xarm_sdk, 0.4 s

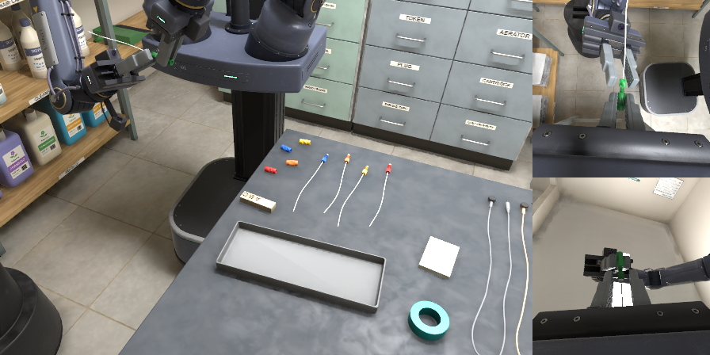R 470 40 1042, -11 86 50, -94 8 -34, 23. L 474 77 1051, -6 -47 -88, -99 13 0, 11. Camera 1110 507 1399, -71 -27 -65, -35 94 0
right.set_servo_cartesian([470.5, 40.1, 1041.8, -34.6, 52.7, 56.1])
right.set_gripper_position(175)
left.set_servo_cartesian([474.2, 77.2, 1050.5, -179.9, -28.4, -97.7])
left.set_gripper_position(85)

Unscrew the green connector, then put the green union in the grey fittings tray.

right.set_servo_cartesian([466.0, 41.5, 1042.7, 52.2, 45.6, 119.7])
left.set_gripper_position(0)
